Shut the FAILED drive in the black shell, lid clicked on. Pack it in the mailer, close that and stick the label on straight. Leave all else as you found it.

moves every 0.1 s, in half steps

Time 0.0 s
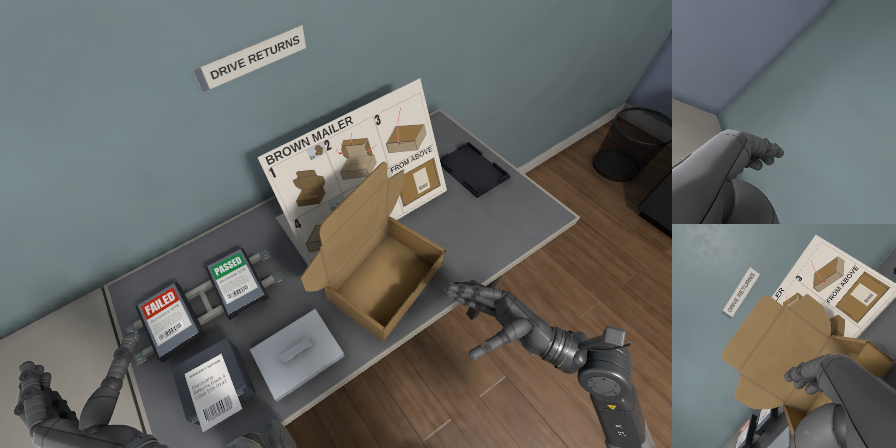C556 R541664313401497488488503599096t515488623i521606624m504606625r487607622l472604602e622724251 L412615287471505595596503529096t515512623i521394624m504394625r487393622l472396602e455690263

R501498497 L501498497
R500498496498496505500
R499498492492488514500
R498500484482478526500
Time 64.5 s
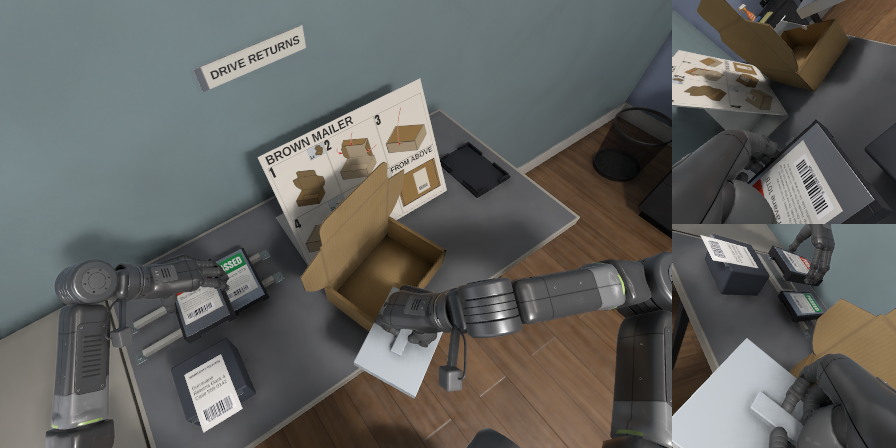C556 R516676312501600499410501543007t518529608i518559609m506545563r490543556l478542551e612649316 L417679335499599511411505454096t516511623i521400625m505400625r488400621l472407608e399659251

R529496521500494500500 L583484488500496500500e497504493
R529496521500494500500 L579486477500496500500e495506487
R530496523500494500500 L576488469500496500500e494506483
R528496524501494502500 L571488461500496500500e490502478
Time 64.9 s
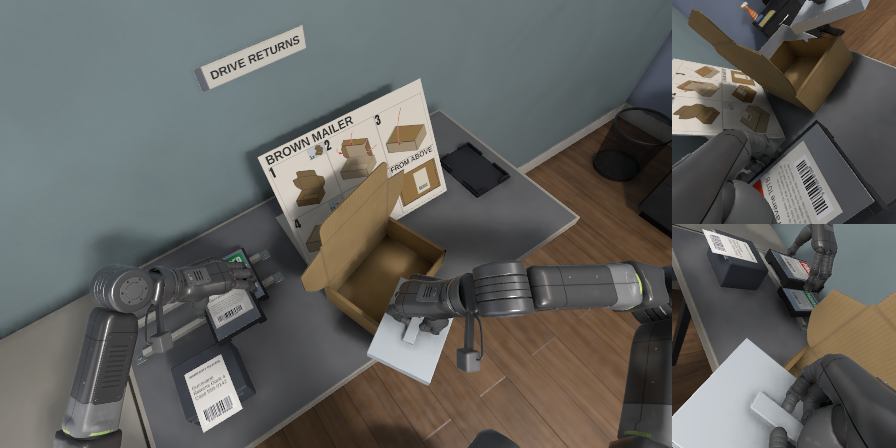C556 R521676317501600499408501539007t518529608i518559609m506545563r490543556l478542551e619650312 L432678332499599511413504451096t515512623i522400625m505400625r488400621l472407608e397660248

R527498522500494500500 L566490454500496500500
R528498524500494500500 L561490445500496500500
R528494524500494500500 L557488440500494500500
R527496522500494500500 L552490433500494500500
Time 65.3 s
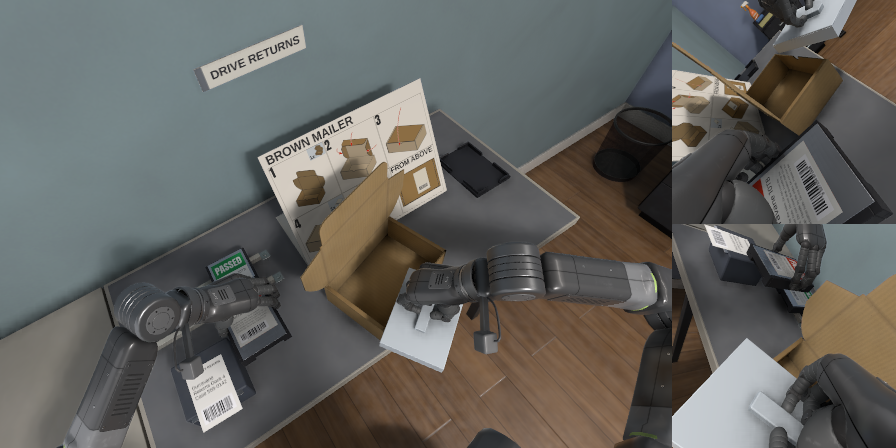C556 R527676321501600499406501535007t518529608i518559609m506545563r490543556l478542551e624652309 L444677322498599511415504448096t515512623i522400625m505400625r488400621l472407608e395661242

R527496520502494499500 L551492432499492498500
R524498519502494499500 L548492435499492498500
R522496518500496500500 L550492440500492500500t497459501i499531501
R518498514500496500500 L552492451500492500500
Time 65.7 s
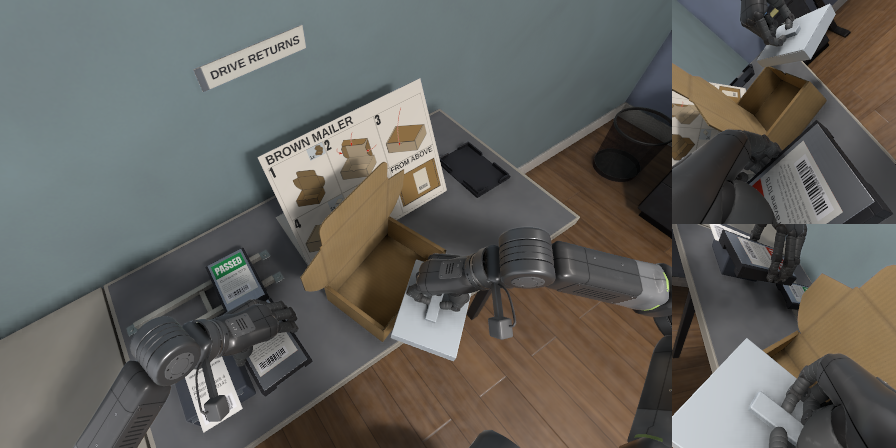C556 R531675326501600500405501531007t518529608i518559609m506545563r490543556l478542551e627652307 L454677309498599511417504444096t515512623i522400625m505400625r488400621l472407608e392660235

R518498513 L554494462500494500500
R514498510500498500500 L551492477500494500500
R511496507500498500500 L550492485500492500500
R508496504 L545492489
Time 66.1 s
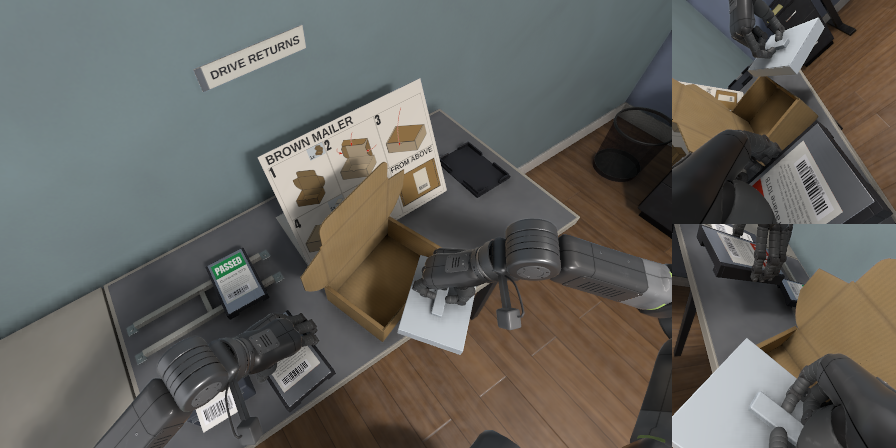C556 R534675328501600500404501529007t518529608i518559609m506545563r490543556l478542551e628653306 L464678303497599511421504439096t515512623i521400625m505400625r488400621l472407608e393660237

L540492493500494500500e508494527
Rt498520487i506475477 L533492496e507494523
L525490497500496500500e504494518
L518492496
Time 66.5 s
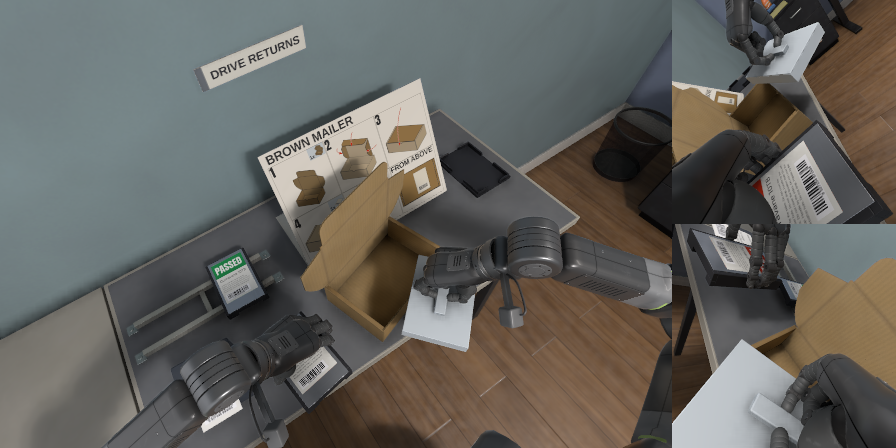C556 R534675328501600500404501529007t516530608i519559609m506545563r490543556l478542551e629653306 L471678302497599510422504437096t515512623i521400625m505400625r488400621l472407608e394659241

L512492498500498500500
Lt497460501i499532501r500512502
hold
hold
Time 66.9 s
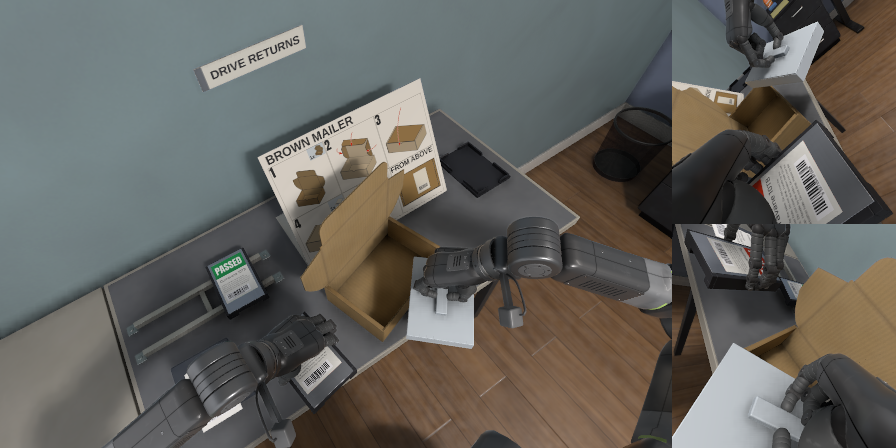C556 R534675328501600500404501529007t515530608i519560609m506545563r490543556l478542551e629653306 L473678303497599510423504436096t515512623i521400625m505400625r488400622l472407608e395659243

Lr501510501
hold
L499492498
R499498498t502519488i505475478 L497494497
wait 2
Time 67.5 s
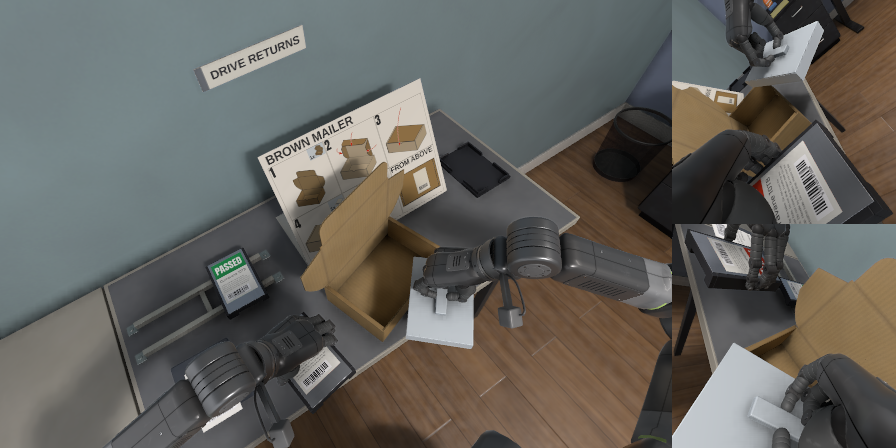C556 R534675328501600500404501529007t516530608i519560609m506545563r490543556l478542551e629653306 L472678302497599510423504436096t515512623i521400625m505400625r488400622l472407608e395660242

hold
hold
B502495501
Lt498460501 B505487503
L504492500 B509477505
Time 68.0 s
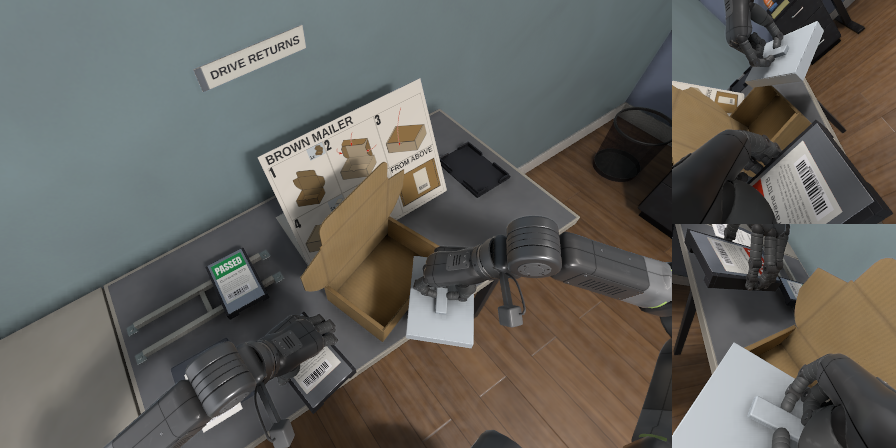C556 R535675329501600500404501529007t516530608i519560609m506545563r490543556l478542551e630653307 L473678303497599511423505436096t515512623i521400625m505400625r488400622l472407608e397659243

B513468507
B517460508
B520453510
B522446512
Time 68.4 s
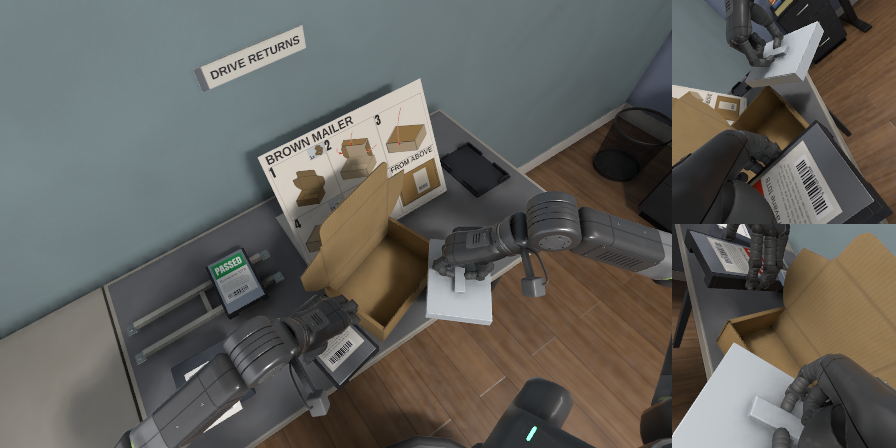C556 R546675341501600500404501527007t516530608i519560609m506545563r490543556l478542551e641653320 L485678313497599510425504434096t515512623i521400625m505400625r488400622l472407608e409660251

B524442513
B526438514
B527435514
Rt503520488 B528434514
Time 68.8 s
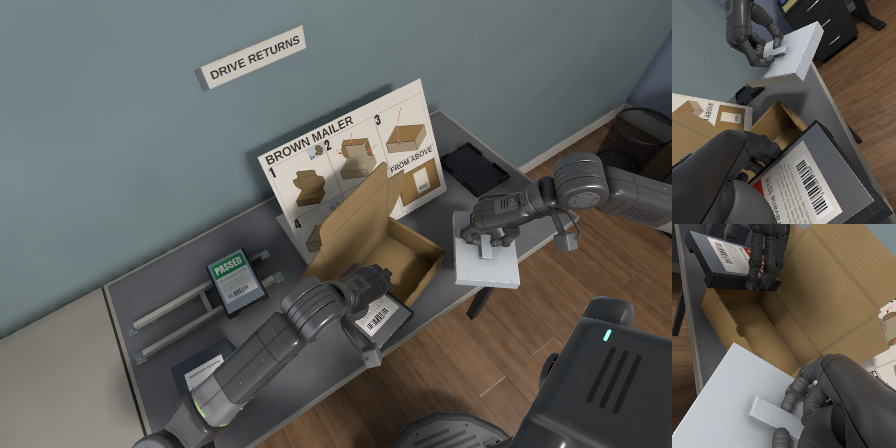C556 R563675358501600500403501523007t516530608i519560609m506545563r490543556l478542551e658653342 L502678328496599510427504431096t515512623i521400625m505400625r488400622l472407608e429660263

B528434514
B527437514
B525439514
B523443512
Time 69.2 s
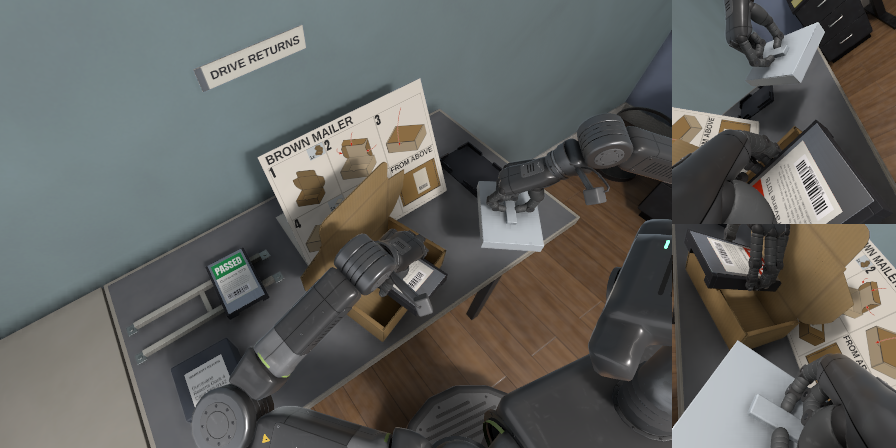C556 R579676378501600500402501519007t517530608i519559609m506545563r490543556l478542551e676653366 L520678346496599510430504428096t515512623i521400625m505400625r488400622l472407608e450659277

R500496496 B521449511
B519456509
B515464508
B511472506
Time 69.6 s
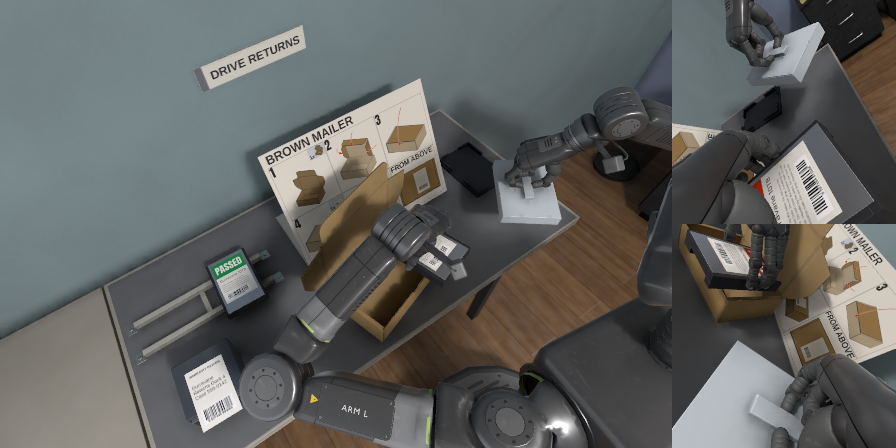C556 R591676393501600500401501516007t517530608i519559609m506545563r490543556l478542551e687653383 L533678359495599510432504427096t515512623i521400625m505400625r488400622l472407608e464659288

B507482504
B504491502
hold
Lt499460501i499533501
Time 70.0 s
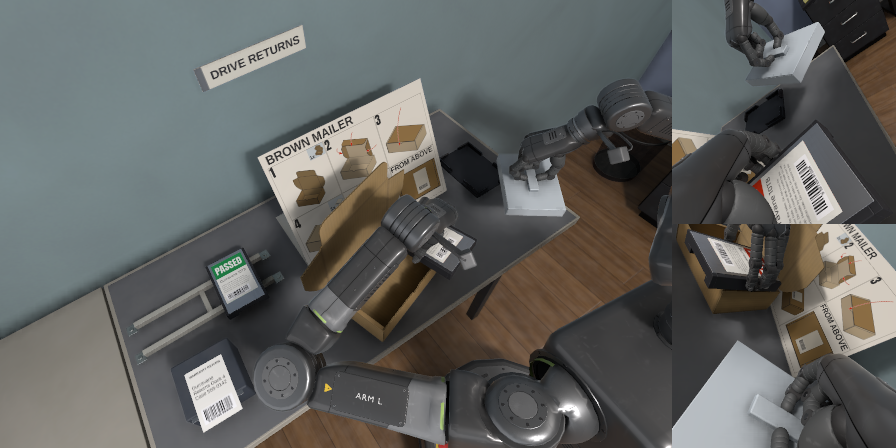C556 R594675396501600500401501515007t517530608i519559609m506545563r490543556l478542551e690653388 L536678362495599510433504426096t515512623i521400625m505400625r488400622l472407608e468659291

hold
hold
hold
hold
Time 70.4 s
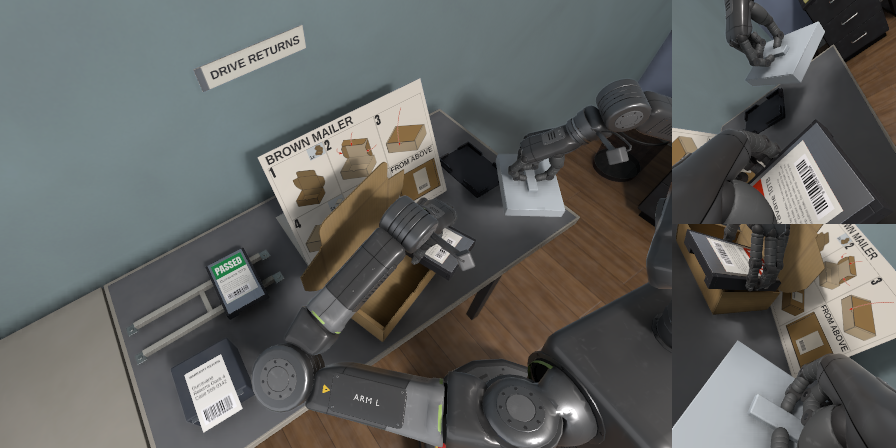C556 R594675396501600500401501515007t517530608i519559609m506545563r490543556l478542551e690653387 L536678362495599510433504426096t516512623i521400625m505400625r488400622l472407608e468659291

hold
hold
R504496499 L504492499
R508494499500498500500 L508492504
R516490498500494500500 L514492510
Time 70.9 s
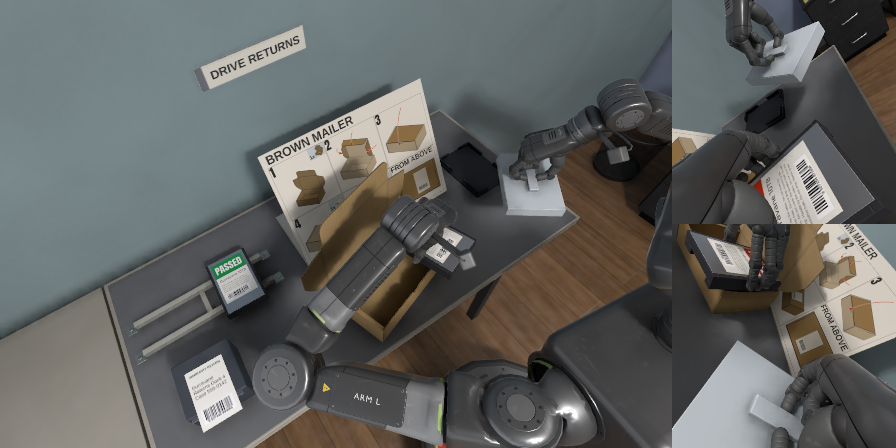C556 R594675396501600500401501515007t517530608i519559609m506545563r490543556l478542551e691653387 L536678362496599510433504426096t516512623i521400625m505400625r488400622l472407608e468660292

R523488498500492500500 L518492514
R532484499500490500500 L527492520501502502500
R538480499500486500500 L533492524
R542478499500484500500 L539492530500504500500
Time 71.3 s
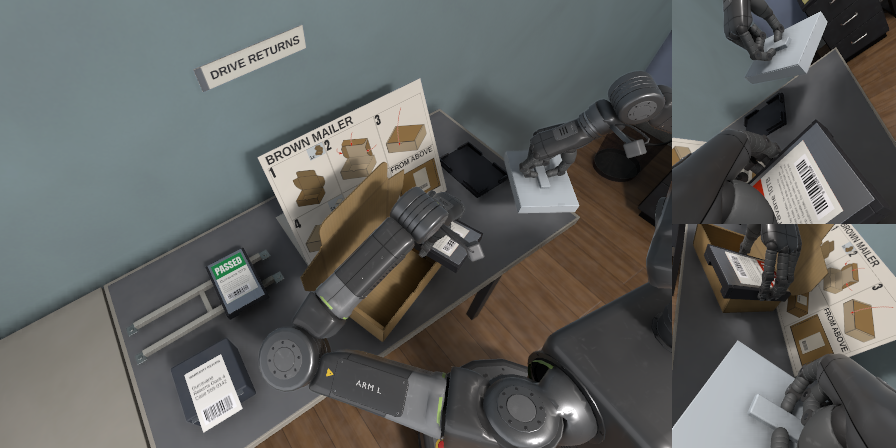C556 R600672396501600500400501508007t517530608i519559609m506545563r490543556l478542551e695652385 L541678366495599510432504427096t516512623i521400625m505400625r488400622l472407608e471660299

R544478498500484500500 L544492537
R544476498500484500500 L550492543501504502500t497460501
R544476498500484500500 L554492548
R542476499500484500500 L556494552501504502500
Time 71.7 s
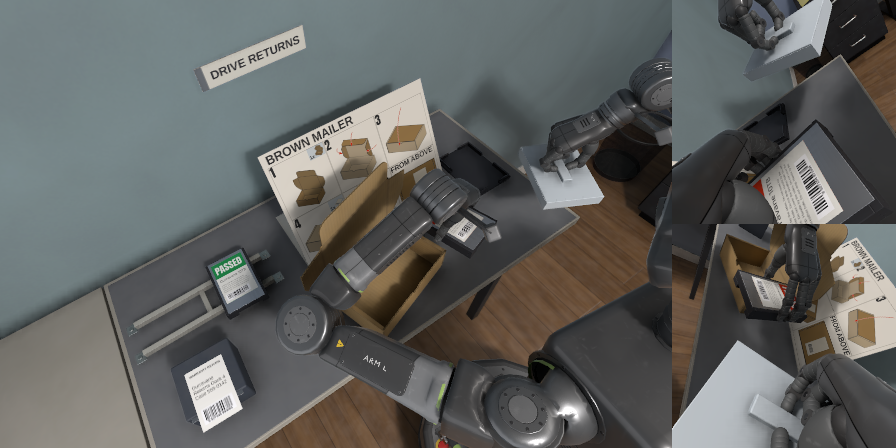C556 R609668397501600500400501496007t517530608i519559609m506545563r490543556l478542551e700652381 L551678375494599510430503428096t516512623i521400625m505400625r488400622l472407608e477660312

R542478499500486500500 L556496554500504500500
R540478500500486500500 L557498555502506499500
R538480499500486500500 L555498556502508499500
R533482496499488498500 L552498558502508499500
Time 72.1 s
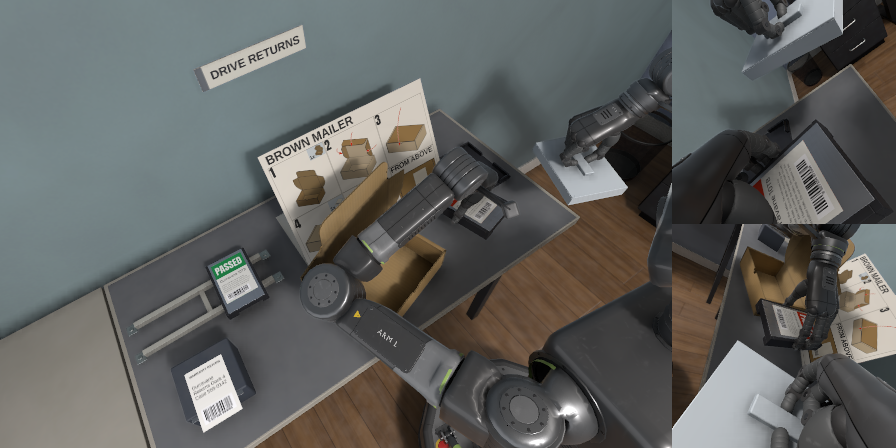C556 R616665397500600500401500487007t517530608i519559609m506545563r490543556l478542551e704651378 L561679386495599510428503430096t516512623i521400625m505400625r488400622l472407608e487660326

R525484497499490498500 L549500561502508499500
R516488496 L545500564502508499500e553494549
R509492496500496500500 L541500568502508499500t496459501e554490546
L538498571502508499500e557490545
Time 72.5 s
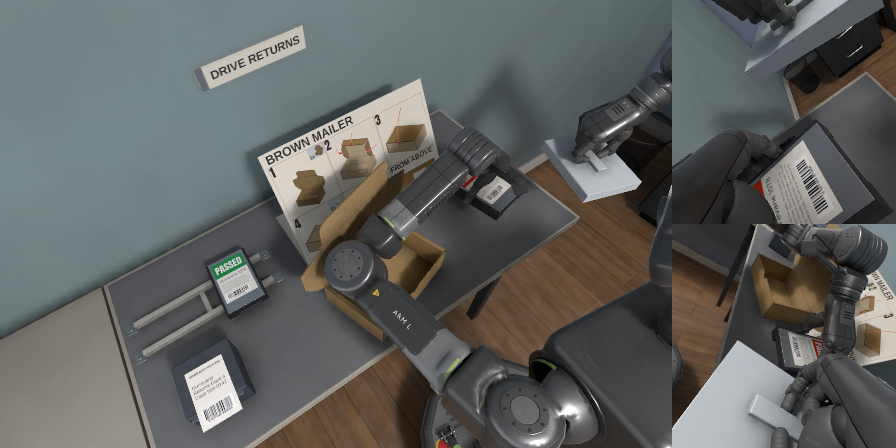C556 R621662397501600500402501481007t517530608i519559609m506545563r490543556l478542551e705650376 L572681401496599510424503435096t516512623i521400625m505400625r488400622l472407608e497659336

R501496497 L532500573501510502500e561494543
L528498579502510499500e565492542
Rt503520487i505475478 L522500581502510499500e566492539
L516506575502510499500e564494534
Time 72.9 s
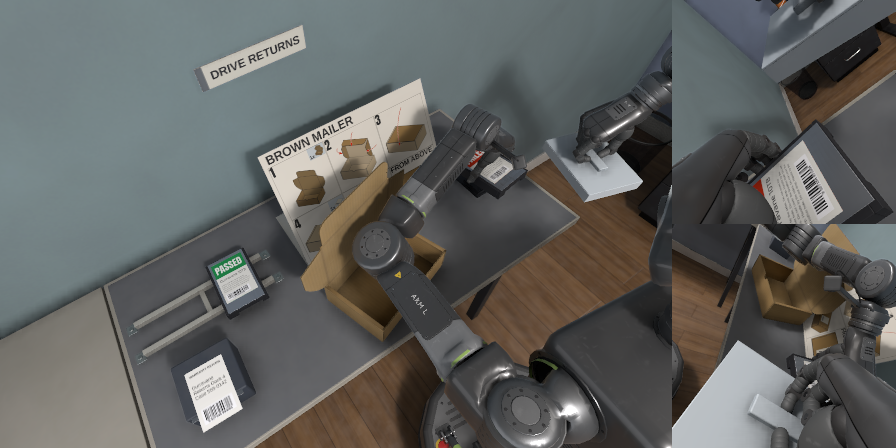C556 R621662397501600500402501481007t517530608i519559609m506545563r490543556l478542551e705651376 L578683417496599510420503441096t516512623i521400625m505400625r488400622l472407608e510658344

L508512567502510499500e562496528
L501518555502510499500e553498521
L497524544502508499500e542496516
L494528530503506501500e528494511
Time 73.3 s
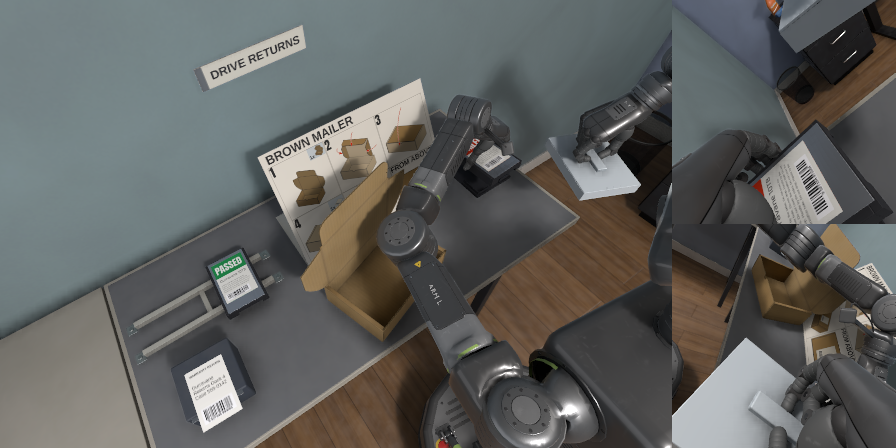C556 R621662397501600500402501481007t519530608i519559609m506545563r490543556l478542551e705651377 L580688430497599510416503446096t516512623i521400625m505400625r488400622l472407608e521658349

L489524523503506501500e520490507
L490520514e515492505
L493516509500502500500e514494503
L497508503500502500500e512494504
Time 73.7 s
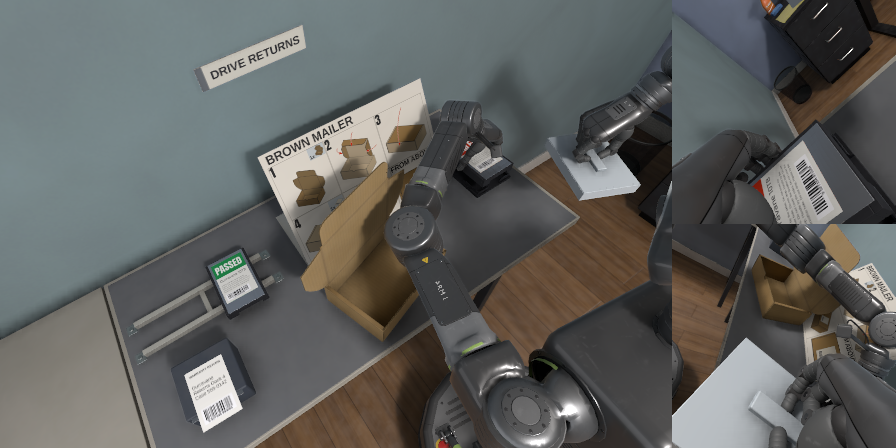C556 R621662397501600500402501481007t519530608i519559609m506545563r490543556l478542551e705651377 L578694434497599511414503449096t516512623i521400625m505400625r488400622l472407608e523657349

L496500501e508492504
L497494499e505494502
Le505496502
hold
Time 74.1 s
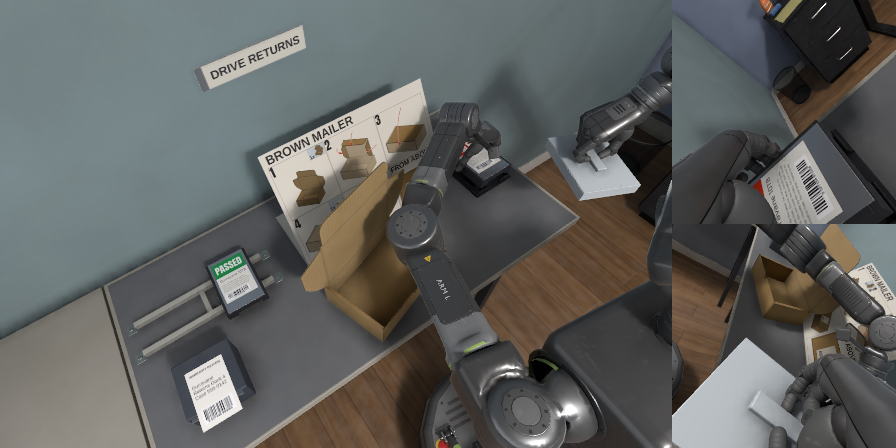C556 R621662397501600500402501481007t519530608i519559609m506545563r490543556l478542551e705651377 L578696435497599511414503449096t516512623i521400625m505400625r488400622l472407608e524656350

hold
hold
hold
R496498495 L498490494
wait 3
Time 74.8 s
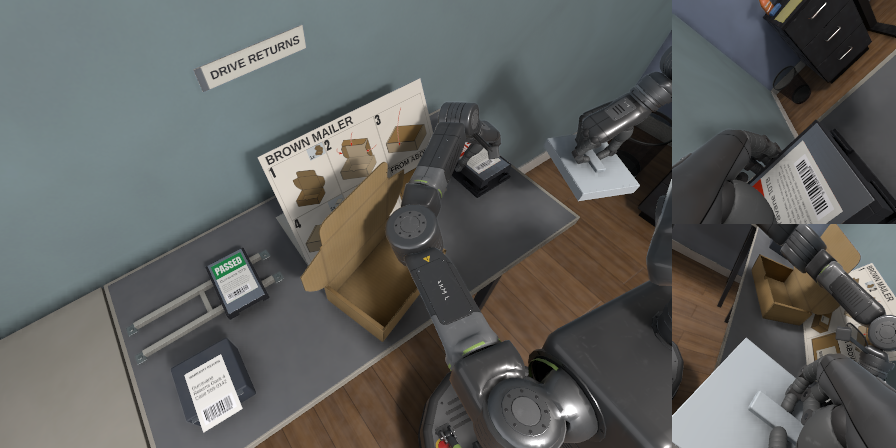C556 R621663397501600500402501481007t519530608i519559609m506545563r490543556l478542551e705651377 L577695435497599511414503449096t516512623i521400625m505400625r488400622l472407608e523656350

L499496496e505496502
L499500498500502500500e506494500
L497506499e507496502
L499508498e507498502
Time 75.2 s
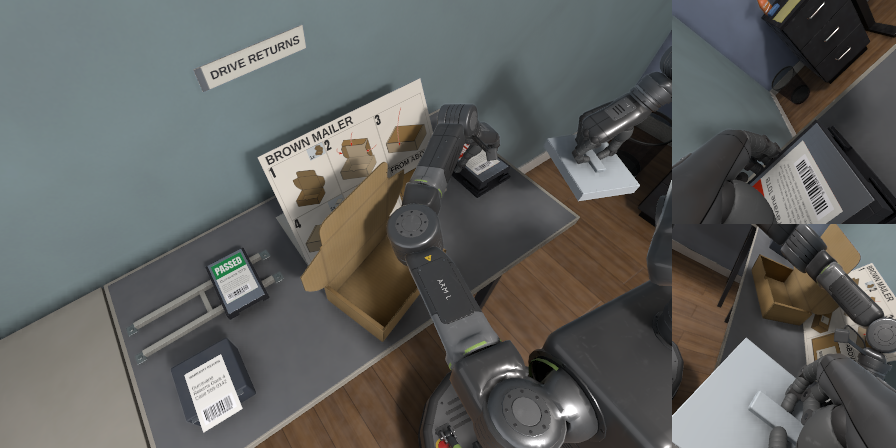C556 R621663397501600500402501481007t519530608i519559609m506545563r490543556l478542551e705651377 L577698435497599511413503450096t516512623i521400625m505400625r488400622l472407608e524656350

L499510496e504498500
L499510496e504498500
L499510496e503498501
L500508496e503498501
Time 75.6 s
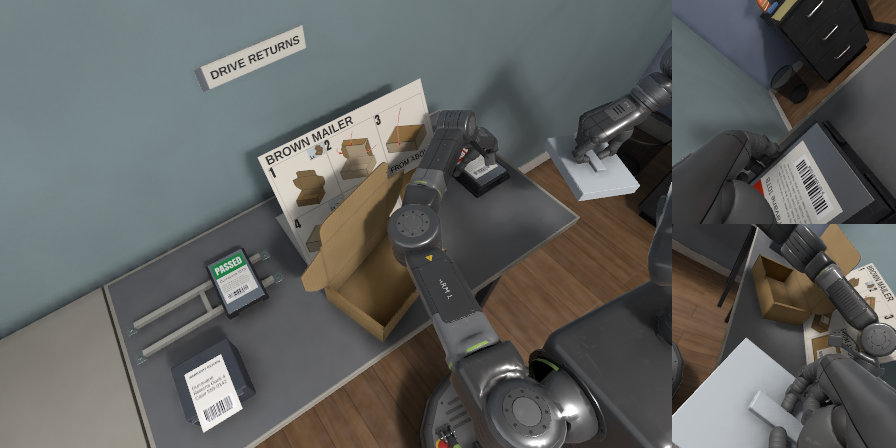C556 R621663397501600500402501481007t519530608i519559609m506545563r490543556l478542551e705651377 L577702435497599511414503450096t516512623i521400625m505400625r488400622l472407608e524656350

L499504496e504498500
Le507500502
L499500496500502500500
R499498498
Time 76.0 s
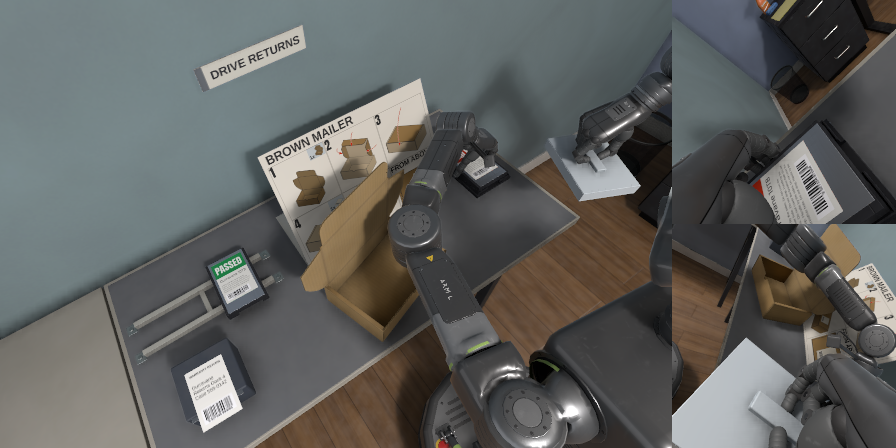C556 R621662397501600500402501481007t519530608i519559609m506545563r490543556l478542551e705651377 L577702435497599512413503450096t516512623i521400625m505400625r488400622l472407608e524656350

hold
hold
Rt500520487 L499492496500500500500
hold
hold
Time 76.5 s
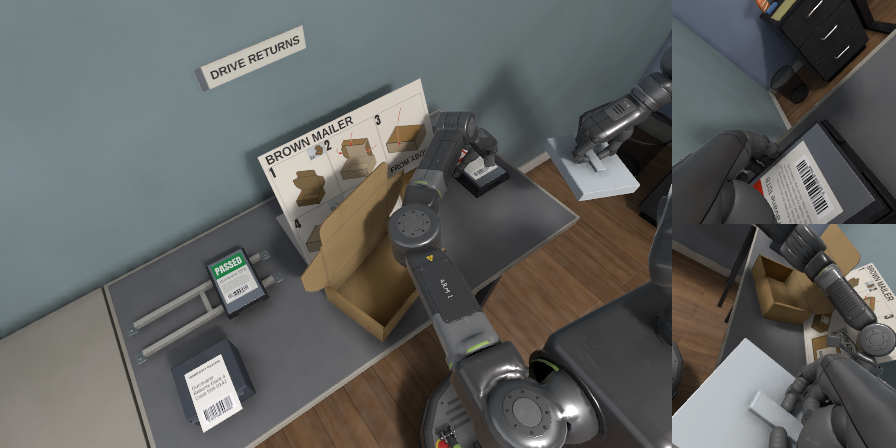C556 R621663397501600500402501481007t518530608i519559609m506545563r490543556l478542551e705651377 L577702435497599511413503450096t516512623i521400625m505400625r488400622l472407608e523656350

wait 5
L499492496
hold
hold
hold
Rt499519488i505476481 Lt496462501i499532501m501518500r501509501
Rt499517489i505478482 L500494496t495467502i499529502m501516501
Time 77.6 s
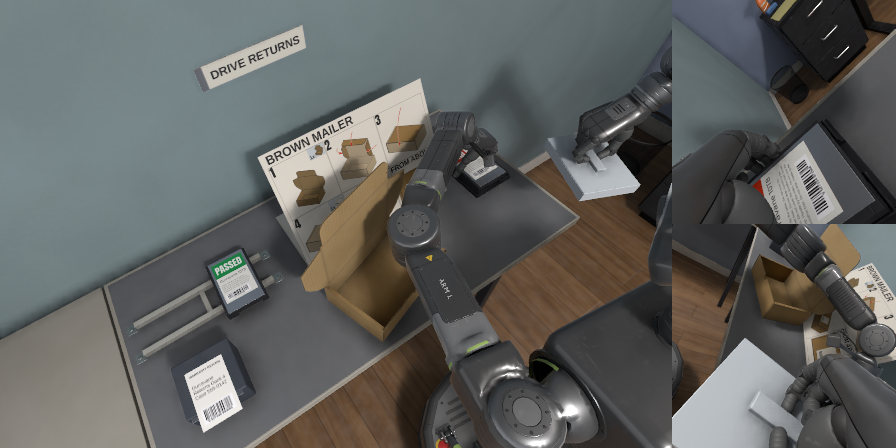C556 R621662397501600500402501481007t518530608i518559609m506545563r490543556l478542551e705651377 L577702435497599511413503450096t516512623i521400625m505400625r488400622l472407608e523656350

Rt499516490i505479484 L500504496t496476503i500522502m500513501r500507501
Rt499515490i505479484 Lt498491502i500509502m500505500r500503501l500499500
Rt499514491i505480485 L499500496t501500500i500499500m500499500r500499500
L499494496t501501500i500498500m500498500r500498500l500499499
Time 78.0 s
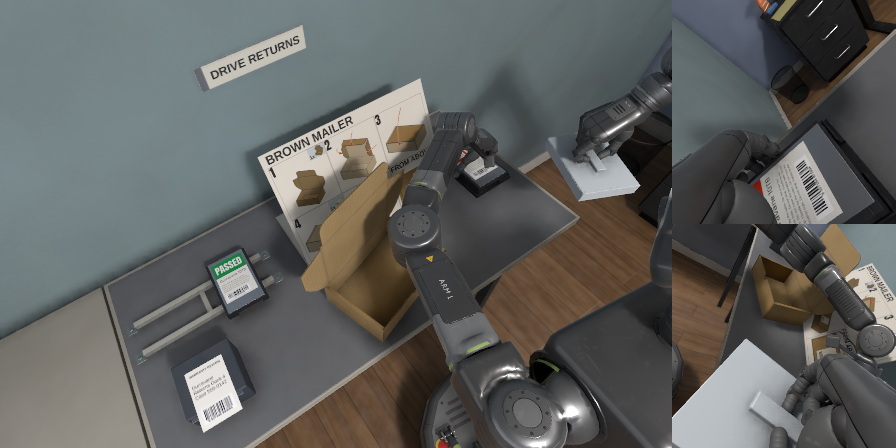C556 R621662397501600500402501481007t518530608i518559609m506545563r490543556l478542551e705651377 L577702435497599512413504450096t515514622i521399625m505399625r488400622l472407608e523657350

R497498499t498513491 L499482496t501501500i500498500m500498500r500498500l500498499
R489502504502496499500i504481486 L500456494t500501500i500499500m500498500r500497500l500497499
R476508515502494499500 L499430492502498499500t500503499i500496499m500495499r500495500l500497499e494458500
R456520531500488500500t499512492 L490410491503486497500t500506497i500491496m500490497r500490497l500488493e476444492
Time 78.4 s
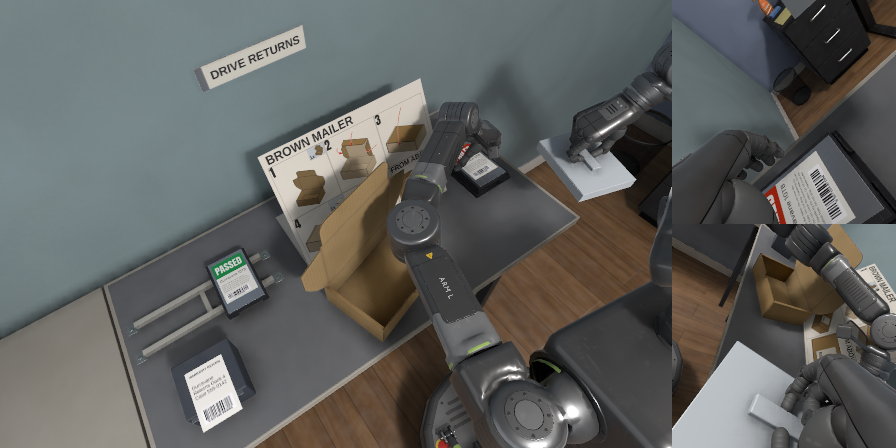C556 R618664399501600500402501478007t516530608i519560609m506545563r490543556l478542551e703651379 L577692434497599512414504449096t516517621i521394624m505395625r488394622l472403606e522652349

R438530547500484500500 L479402491506470493500t499509495i500487493m499486493r500489495l500483489e458438484
R427536555500482500500 L468394489511456489500t500512492i500485490m499487492r500488492l499480486
R425536556502482499500 L465392487512448487500t502508494m499489493
R427536555502480499500 L463390486513442484500r500492494
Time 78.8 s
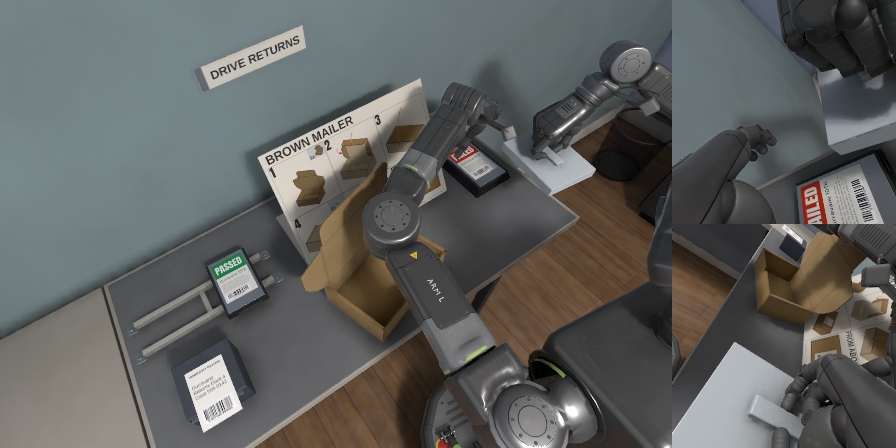C556 R604672411501600500406501466007t516530608i519560609m506545563r490543556l478542551e688655388 L571672433500598519434514426096t517529614i521378614m504379616r488381614l471383593e511639344

R429536557502480499500 L465392486513440484500t499501498m500497498l500497497
R430536558500482500500 L462392484514440482500t498500499l500498498e470422460
R428536557501482502500 L462396484514440480500
R426536558503480501500e400498525 L465408486512446481500
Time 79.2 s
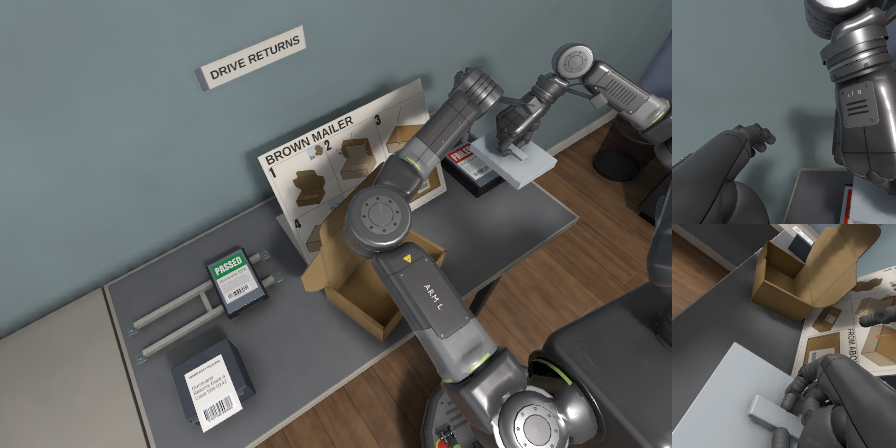C556 R590680423501600499412501453007t516530608i519560609m506545563r490543556l478542551e670657396 L564651431502596529472528408096t515529613i521377613m504377615r488377611l471381590e505624336

R427536555502480499500 L474428486508458482500
R432534553502482499500 L484458491505476490500
R440534546503486501500 L494482496500490496500
R460534530503490501500
